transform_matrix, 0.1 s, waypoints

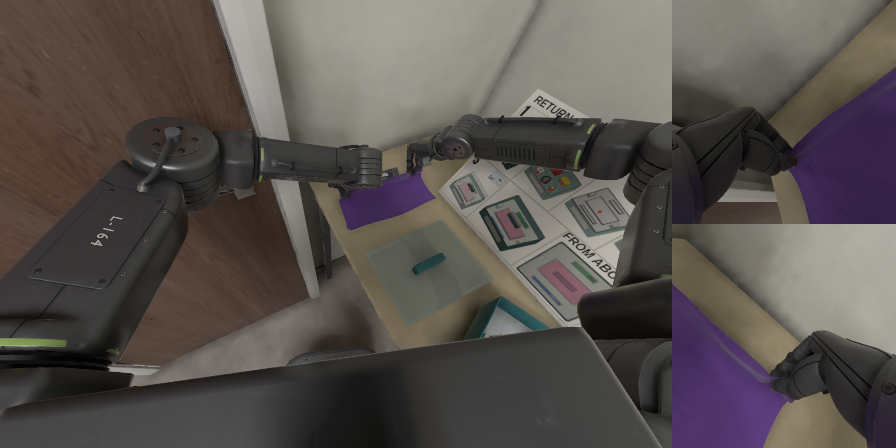R 603 -290 860, 1 0 -100, 96 28 1, 0, tips 12 29 105, 20 38 104, 6 39 106, -9 36 47, -18 35 43. L 542 -85 860, 1 1 -100, -96 -29 -1, 0, tips 11 -29 105, 15 -39 104, 5 -38 105, -9 -36 47, -18 -35 43. Base. Camera 124 -11 1354, 54 -7 -84, -12 -99 0
right matrix: -0.285 0.959 0.014 0.603 0.959 0.285 0.003 -0.290 -0.001 0.014 -1.000 0.860; gripper: 0.000; thumb: 0.012 0.029 0.105; index: 0.020 0.038 0.104; middle: 0.006 0.039 0.106; ring: -0.009 0.036 0.047; little: -0.018 0.035 0.043
left matrix: 0.290 -0.957 0.010 0.542 -0.957 -0.290 0.012 -0.085 -0.008 -0.013 -1.000 0.860; gripper: 0.000; thumb: 0.011 -0.029 0.105; index: 0.015 -0.039 0.104; middle: 0.005 -0.038 0.105; ring: -0.009 -0.036 0.047; little: -0.018 -0.035 0.043
base: 0.000 0.000 0.000

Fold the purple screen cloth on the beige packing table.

right matrix: -0.282 0.959 0.012 0.635 0.959 0.282 0.000 -0.280 -0.003 0.012 -1.000 0.837; thumb: 0.014 0.050 0.097; index: 0.017 0.032 0.101; middle: 0.004 0.030 0.100; ring: -0.008 0.034 0.048
left matrix: 0.305 -0.952 0.015 0.573 -0.952 -0.305 0.011 -0.077 -0.006 -0.018 -1.000 0.836; thumb: 0.014 -0.050 0.097; index: 0.017 -0.029 0.101; middle: 0.003 -0.030 0.100
base: 0.000 0.000 0.001
